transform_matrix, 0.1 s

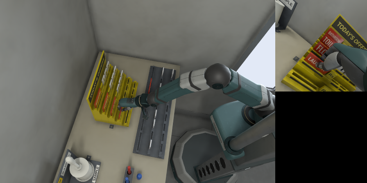R 293 642 86, 8 30 -95, 40 87 31, 0, tips 16 41 124, 16 56 126, 7 45 63. Base. Camera -200 691 1245, 45 -13 -88, -22 -98 3
matrix: -0.915 0.397 0.076 0.293 0.400 0.865 0.301 0.642 0.054 0.306 -0.950 0.086; gripper: 0.000; thumb: 0.016 0.041 0.124; index: 0.016 0.056 0.126; middle: 0.007 0.045 0.063
base: 0.000 0.000 0.000

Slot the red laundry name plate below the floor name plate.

matrix: -0.915 0.396 0.078 0.293 0.401 0.865 0.303 0.641 0.053 0.309 -0.950 0.085; thumb: 0.016 0.039 0.124; index: 0.016 0.057 0.126; middle: 0.007 0.045 0.062
